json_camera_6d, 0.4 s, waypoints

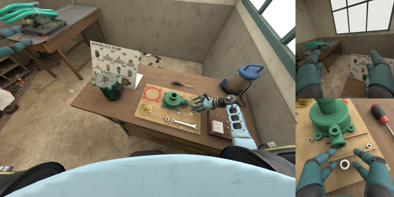R 343 42 728, -56 10 82, 54 -71 45, 40, tips 19 -28 131, 19 28 131, -19 28 131, -19 -28 131. L -456 -193 296, -12 -80 59, 98 -2 18, 112, tips 19 66 131, 19 -66 131, -19 -66 131, -19 66 131. Base. Camera 674, 0 -54 -84
{"right": {"position": [0.343, 0.042, 0.728], "rotation": [-0.630, -0.694, -0.347, 0.538, -0.713, 0.450], "gripper": 0.040, "thumb": [0.019, -0.028, 0.131], "index": [0.019, 0.028, 0.131], "middle": [-0.019, 0.028, 0.131], "ring": [-0.019, -0.028, 0.131]}, "left": {"position": [-0.456, -0.193, 0.296], "rotation": [0.131, -0.602, -0.787, 0.984, -0.015, 0.176], "gripper": 0.112, "thumb": [0.019, 0.066, 0.131], "index": [0.019, -0.066, 0.131], "middle": [-0.019, -0.066, 0.131], "ring": [-0.019, 0.066, 0.131]}, "base": [0.000, 0.000, 0.000]}

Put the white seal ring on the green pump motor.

{"right": {"position": [0.343, 0.043, 0.729], "rotation": [-0.631, -0.694, -0.347, 0.539, -0.713, 0.449], "gripper": 0.029, "thumb": [0.019, -0.023, 0.131], "index": [0.019, 0.023, 0.131], "middle": [-0.019, 0.023, 0.131], "ring": [-0.019, -0.023, 0.131]}, "left": {"position": [-0.456, -0.193, 0.296], "rotation": [0.131, -0.603, -0.787, 0.984, -0.015, 0.175], "gripper": 0.112, "thumb": [0.019, 0.066, 0.131], "index": [0.019, -0.066, 0.131], "middle": [-0.019, -0.066, 0.131], "ring": [-0.019, 0.066, 0.131]}, "base": [0.000, 0.000, 0.000]}
